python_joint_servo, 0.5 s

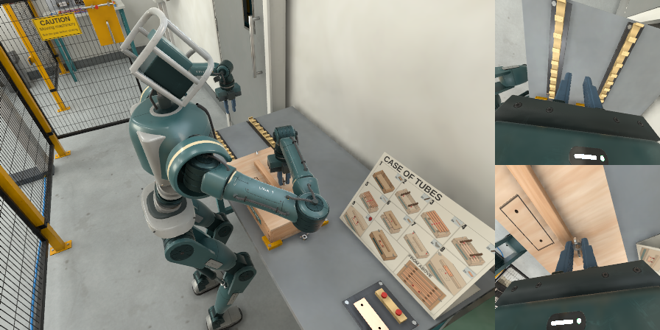R joints 69 46 -74 125 79 -99 1, 353 -156 143, -1 0 -100, 97 -25 -1, 17. L joints 77 81 -73 123 -91 94 -49, 354 353 189, 1 2 -100, 100 0 1, 23. Torso joints 391. Base. Camera -55 -860 941, 27 70 -66, 90 -42 -8
right.servo_j([1.209, 0.808, -1.295, 2.186, 1.385, -1.724, 0.010])
right.gripper.move(0.017)
left.servo_j([1.337, 1.420, -1.281, 2.149, -1.584, 1.645, -0.850])
left.gripper.move(0.023)
torso.move(0.391)
base.move(0.000, 0.000, 0.000)

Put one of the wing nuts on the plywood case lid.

right.servo_j([1.239, 0.374, -1.351, 1.958, 1.328, -1.768, 0.204])
right.gripper.move(0.009)
left.servo_j([1.336, 1.421, -1.281, 2.149, -1.583, 1.643, -0.851])
